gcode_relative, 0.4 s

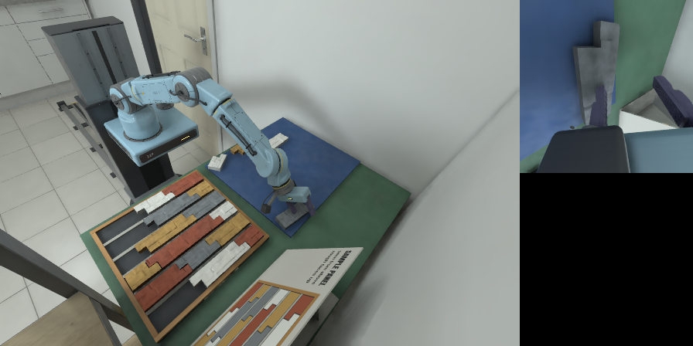R 830 137 43, 58 10 -81, 79 15 59, 60. Camera 1012 -289 700, -43 52 -74, 72 69 7

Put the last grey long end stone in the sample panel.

G91 G1 X-54.6 Y-6.8 Z-1.2 A-0.6 B5.7 C0.0 S60.2
